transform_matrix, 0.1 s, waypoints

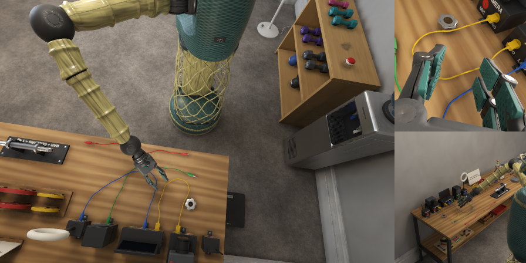R 846 -325 121, 60 46 -65, 62 -78 1, 50. Base. Camera 964 -250 1055, -36 13 -92, 8 99 11
matrix: 0.509 0.620 0.596 0.846 0.411 -0.784 0.465 -0.325 0.756 0.008 -0.654 0.121; gripper: 0.050
base: 0.000 0.000 0.000

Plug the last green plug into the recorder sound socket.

matrix: 0.327 0.806 0.493 0.812 0.445 -0.591 0.673 -0.252 0.834 -0.001 -0.552 0.111
base: 0.000 0.000 0.001
